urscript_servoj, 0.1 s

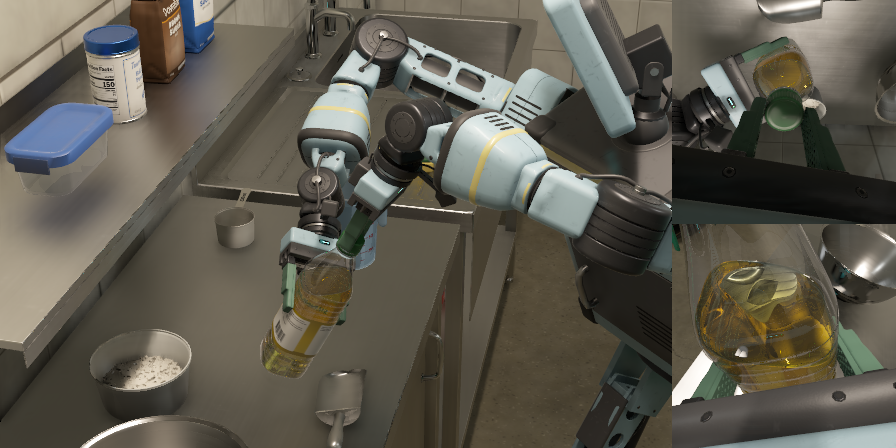R joints -32 134 37 107 19 10 -124, 578 -153 170, 48 73 -48, 86 -30 42, 76. L joints 137 2 -89 74 -78 75 -162, 528 -115 304, 32 -32 -89, 82 57 8, 36. Torso joints 449. Camera 1235 1102 1125, -42 -76 -49, -87 50 -3
servoj([-0.5619, 2.3472, 0.6521, 1.8624, 0.3388, 0.1824, -2.1721]) # right
rq_move(78) # right
servoj([2.3982, 0.0357, -1.5548, 1.2832, -1.3673, 1.3082, -2.8220]) # left
rq_move(171) # left
set_torso([0.449])

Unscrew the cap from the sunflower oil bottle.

servoj([-0.5566, 2.3455, 0.6502, 1.8670, 0.3373, 0.1797, -2.1732]) # right
rq_move(89) # right
servoj([2.3975, 0.0383, -1.5551, 1.2882, -1.3677, 1.3074, -2.8196]) # left
rq_move(194) # left
